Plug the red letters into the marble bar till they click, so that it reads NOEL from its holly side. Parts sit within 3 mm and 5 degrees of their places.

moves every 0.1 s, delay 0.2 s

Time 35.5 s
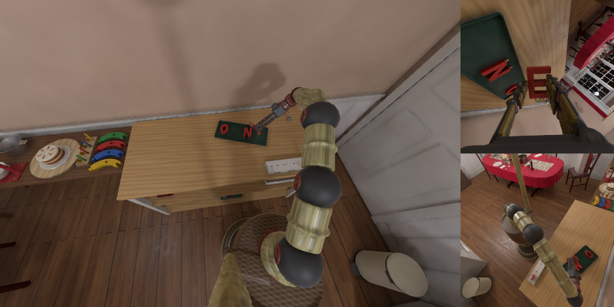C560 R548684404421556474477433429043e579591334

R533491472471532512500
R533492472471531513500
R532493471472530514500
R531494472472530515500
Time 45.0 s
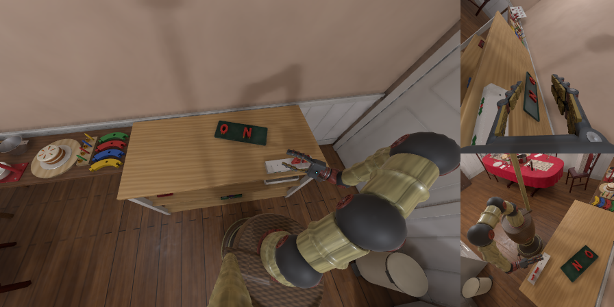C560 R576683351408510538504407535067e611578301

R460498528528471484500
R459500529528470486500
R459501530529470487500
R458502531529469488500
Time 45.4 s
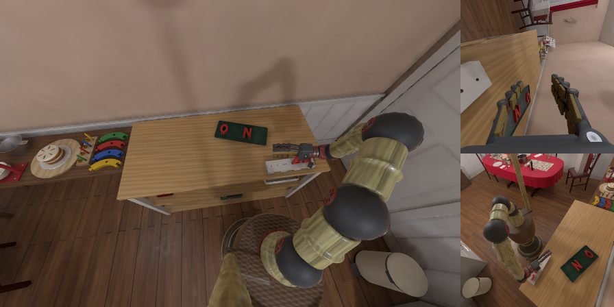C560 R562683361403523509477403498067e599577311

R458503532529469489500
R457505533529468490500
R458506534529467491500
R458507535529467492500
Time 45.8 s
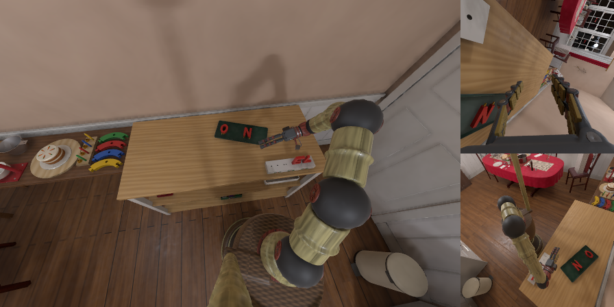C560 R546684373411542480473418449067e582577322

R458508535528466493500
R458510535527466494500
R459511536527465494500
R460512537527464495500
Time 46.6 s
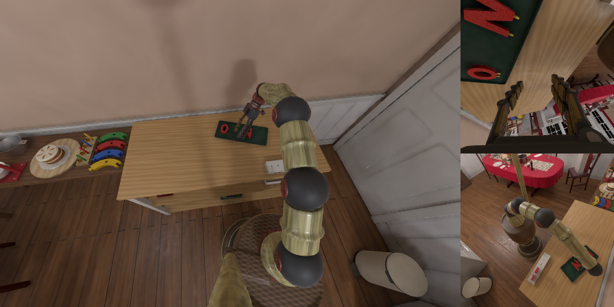C560 R511694405461584461548483414067e541591338

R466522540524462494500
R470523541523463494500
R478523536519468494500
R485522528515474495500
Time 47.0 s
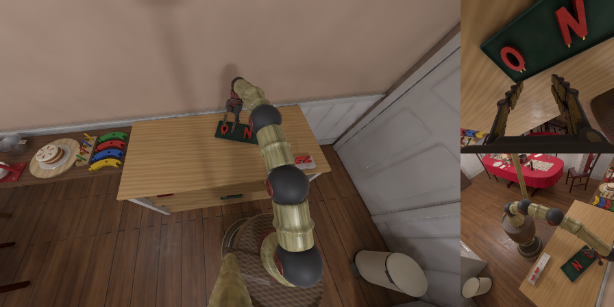C560 R496702422486596476586500449067e526604340

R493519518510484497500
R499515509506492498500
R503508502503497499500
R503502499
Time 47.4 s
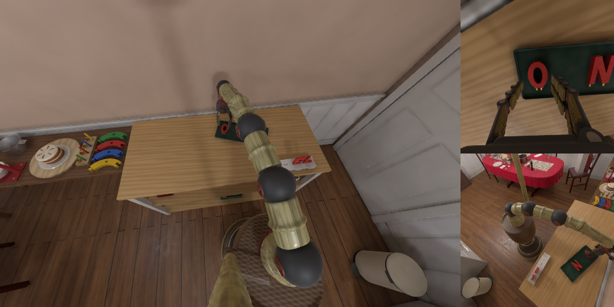C560 R490710432498600490598500478067e520612341

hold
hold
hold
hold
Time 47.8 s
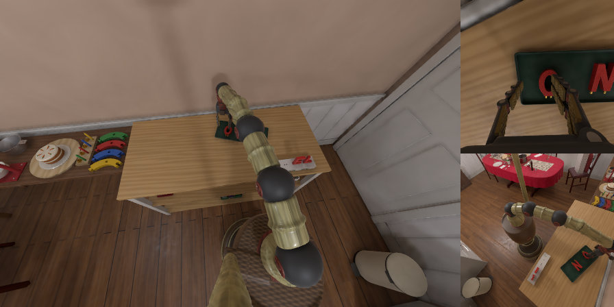C560 R490713434499600493598500481067e520614341

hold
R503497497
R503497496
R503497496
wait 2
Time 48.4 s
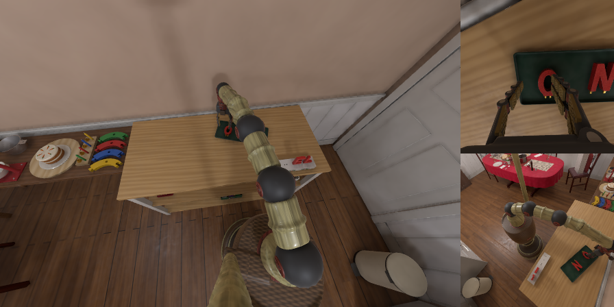C560 R491712433499600493598500481067e520612341

hold
R506499495
R511501492
R516503488501500500500
R517505488
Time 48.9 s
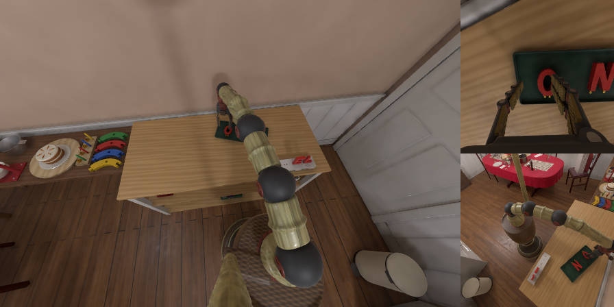C560 R492713432499600493598499481067e521610340

R513508490
R506510495
R501509498
R501506499
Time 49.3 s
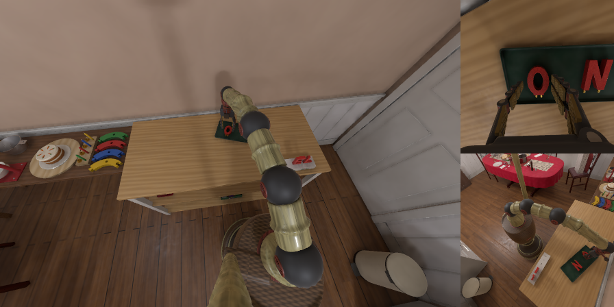C560 R497716429499600494598500481067e523607340

R501502498
hold
Re497508506
hold
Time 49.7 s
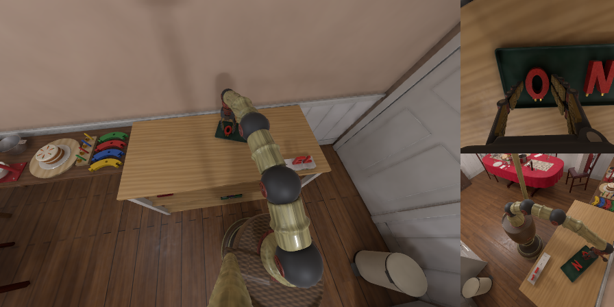C560 R497719429499600493598500481067e523608339

hold
hold
hold
hold
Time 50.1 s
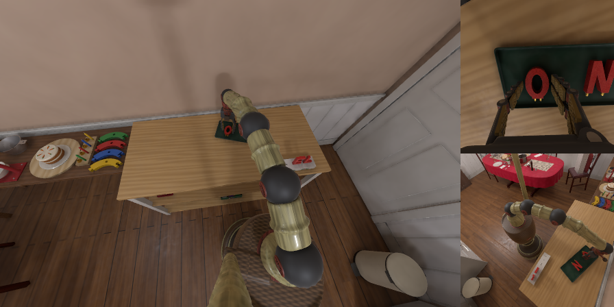C560 R497719429499600493598500481067e523608340

R501497499
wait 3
R500498498500500500477
hold
hold
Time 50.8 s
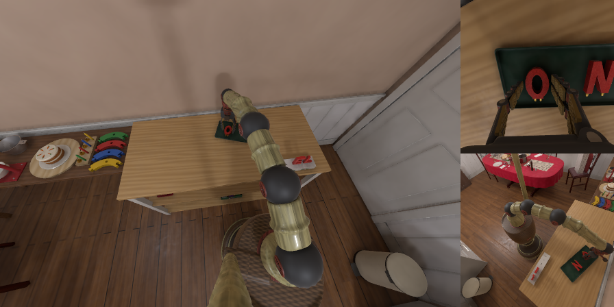C560 R497719429499600493598500481067e523608340

hold
hold
hold
hold
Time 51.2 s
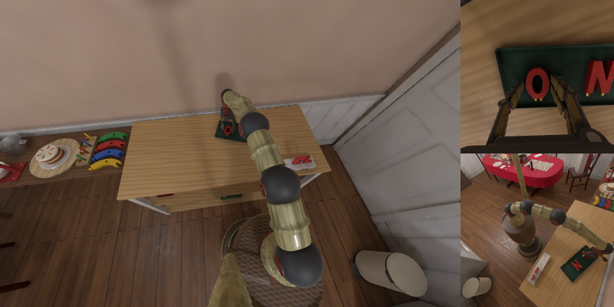C560 R497719429499600493598499481057e523608340

hold
hold
hold
hold
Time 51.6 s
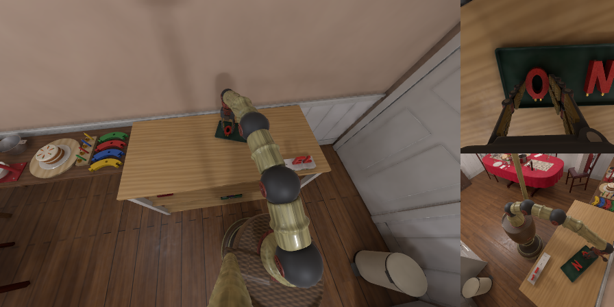C560 R497719429499600493598499481054e523608340

hold
R501490498
R501482498500501500500
R502476499498505501500
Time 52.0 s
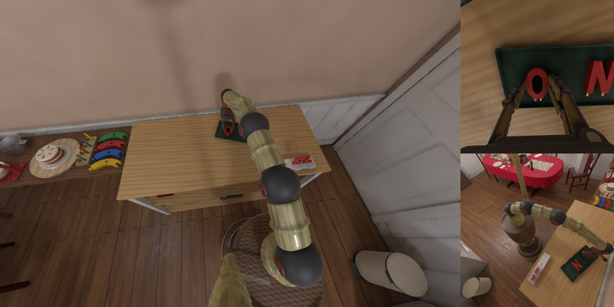C560 R497719429499600493598499481054e523608340

R505477497494510502500
R510478495489518504500
R514478492484525505500
R520476488480532506500
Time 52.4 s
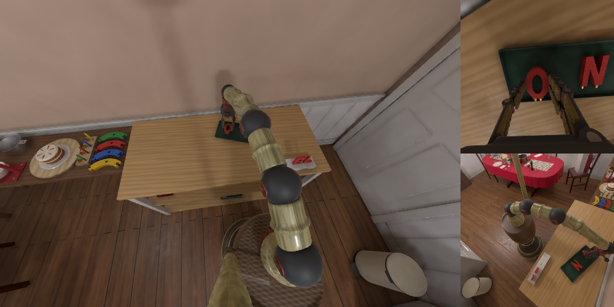C560 R498711429497599489596500472054e526606341

R525473484477536507500
R529472481476539507500
R530473478475539506500
R531475476474538505500
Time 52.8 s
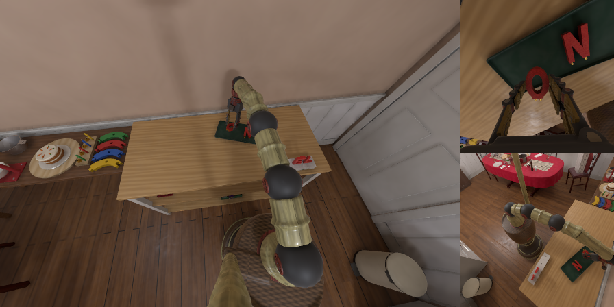C560 R506702424478592468574494433054e537612345

R531475476473537505500
R532477476472536506500
R533478475472536506500
R534479474471535506500
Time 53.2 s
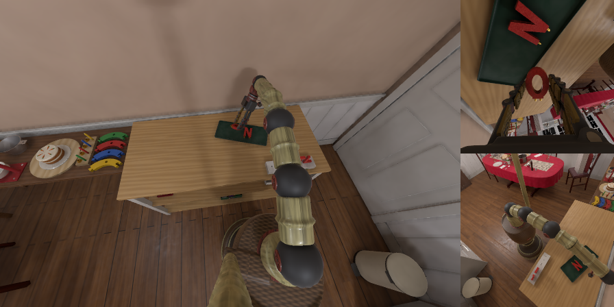C560 R516694417455578457538473411054e549609346

R534479473470535506500
R534482472470534507500
R534483472470533507500
R534484471469532508500
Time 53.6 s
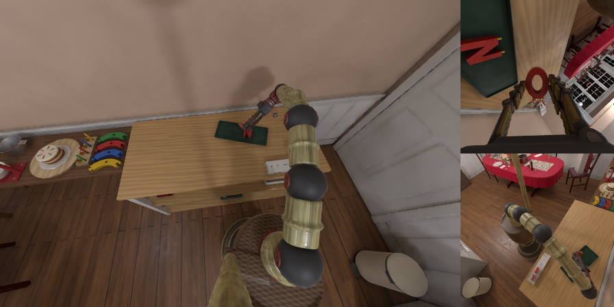C560 R530685406425553461494436423054e569598340

R533484471469531509500
R532486471469530511500
R532487471469529511500
R532489470470529513500
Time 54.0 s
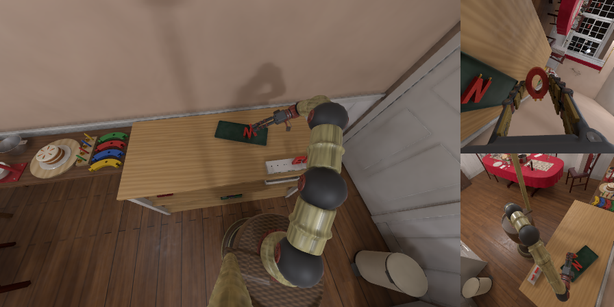C560 R543679396406531482477409464054e583589331

R531490470470528513500
R530493469471528515500
R529494470471527516500
R528496470472527518500
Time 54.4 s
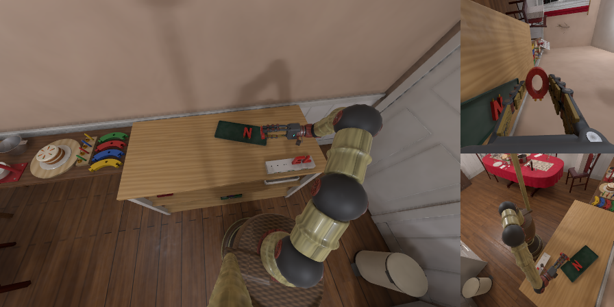C560 R555676384402512514490401513054e596582319

R527497471473527519500
R526500472474527520500
R525502472475527521500
R524506473476527522500
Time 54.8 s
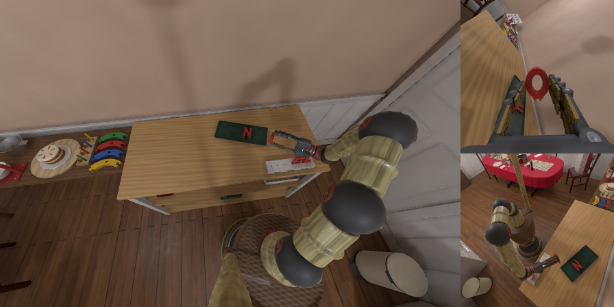C560 R567675373413499549527416547054e605578308

R523509473477527523500
R521514475479527523500
R520519476480528524500
R518528479482529525500
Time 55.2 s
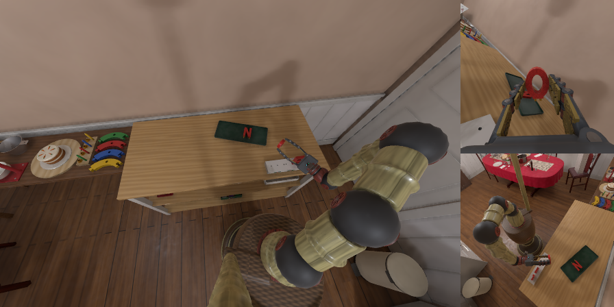C560 R577678363439497579569449552054e612577299

R517535481484528524500
R512539486488524519500
R508537491491518514500
R504529496495511508500
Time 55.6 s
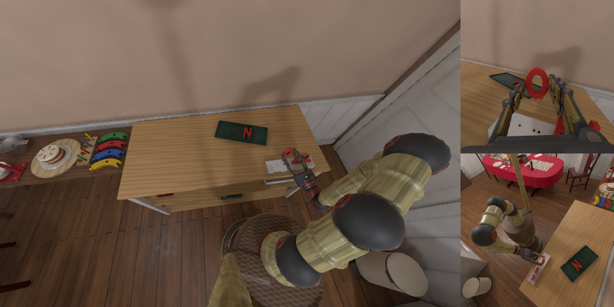C560 R586690355474503596596488527054e617588300

R502520499498505504500
R500509500
Re502506508
R498499499499500500500
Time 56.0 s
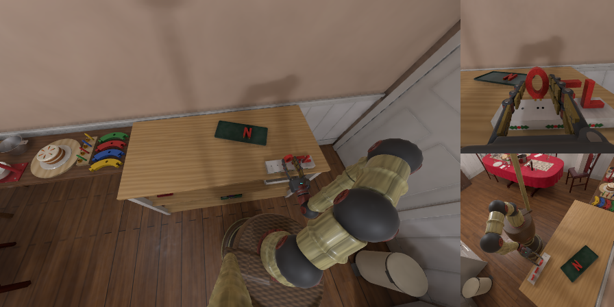C560 R588702353487507599599500514054e617597303

hold
R499498500
R501500500
R503503499501500499500
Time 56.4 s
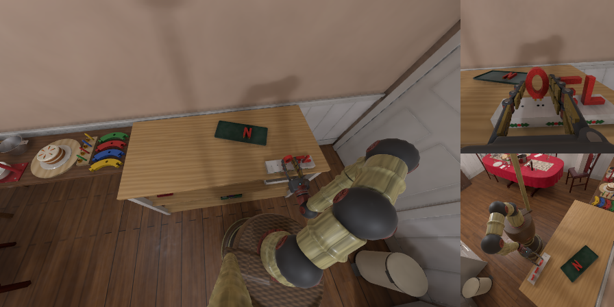C560 R588702353487508599599500513054e618597304

R504505498
R502504498
R501503499
R499503500500501500500
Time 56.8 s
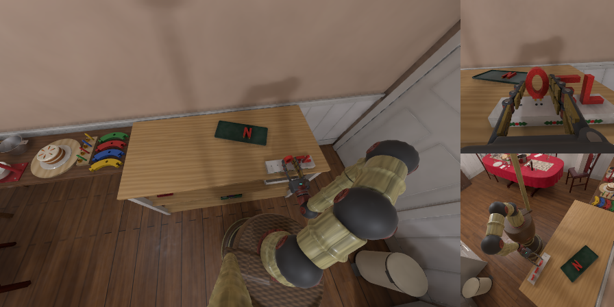C560 R589704353487507599599499514054e619599303

R499503500
R499503500
R499503499
R499504499
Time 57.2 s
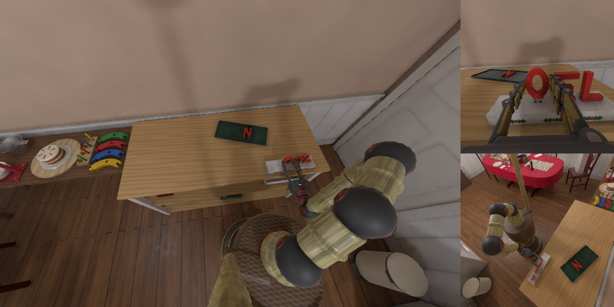C560 R589706353487507599599500513054e619602304

R499503499
hold
hold
hold
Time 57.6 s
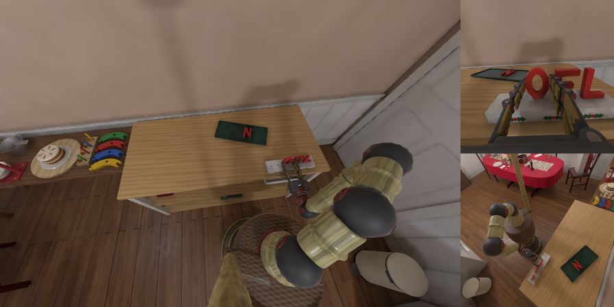C560 R589708353487507599599500513054e620603305

R499499499
hold
R499501499
R499503500
R499505499499500500500
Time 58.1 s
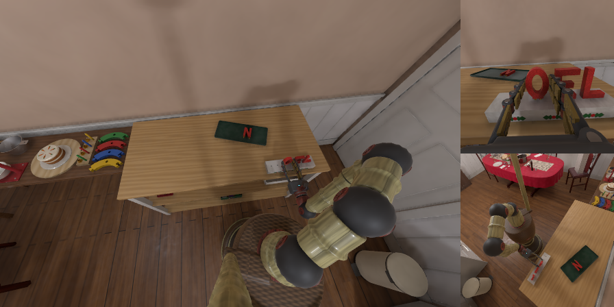C560 R589708353487507599599500513054e620604305

R499505498498500499500
R499506498497500499500
R499507498496500499500
hold
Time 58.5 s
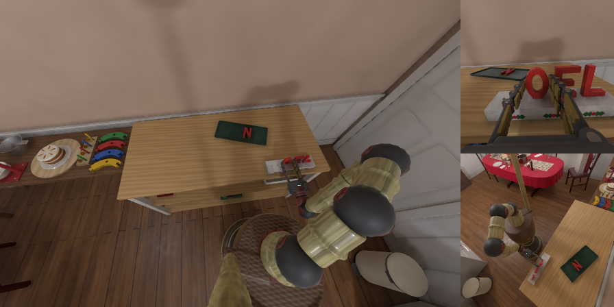C560 R589709353487507599599499513054e620605305

R499506499496500500500
hold
hold
R499504499498500500500
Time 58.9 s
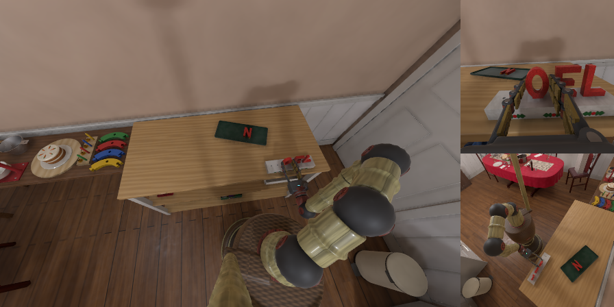C560 R590709354487508599599499513054e620605306

R499501500499500500500
R500499500500500500500
R500497500
R500496500
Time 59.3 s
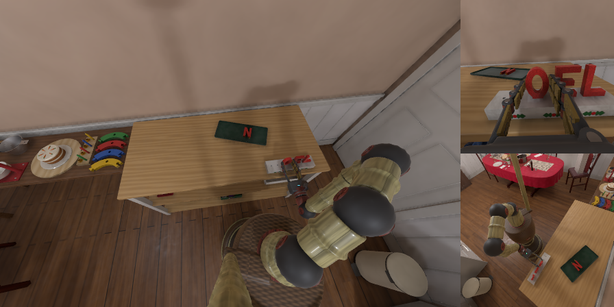C560 R589709354487508599599499513054e620605306

R500496500501500500500
Re501501505
hold
hold
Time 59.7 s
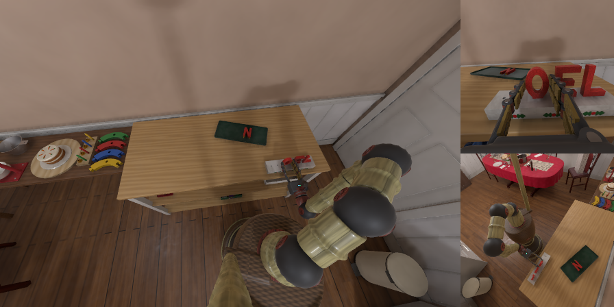C560 R589709353487508599599499513054e620605305

hold
R499498499500500500500
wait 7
R499498499500500500510
R499498499500500500507
hold
hold
hold
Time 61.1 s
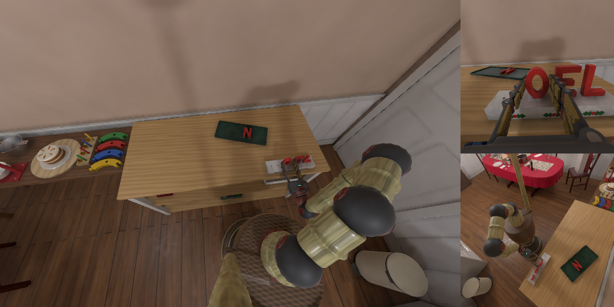C560 R589709353487508599599499513054e620605305

hold
hold
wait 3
R498500500501500500500
hold
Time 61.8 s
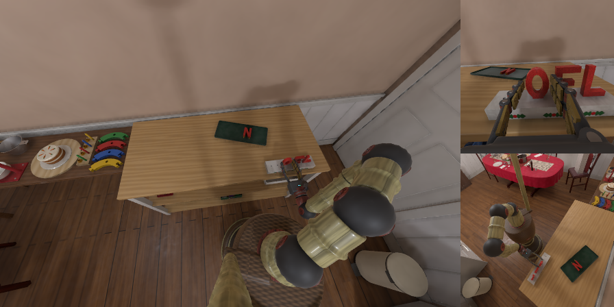C560 R589709353487508599599499513061e620604305

R498500500
hold
hold
R500497493
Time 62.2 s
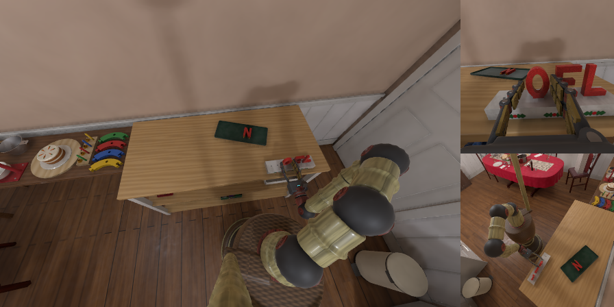C560 R589710353487507599599499513061e620606305

R501495486
R501489481502496497500
R499483480504491492511
R497477482507485486500
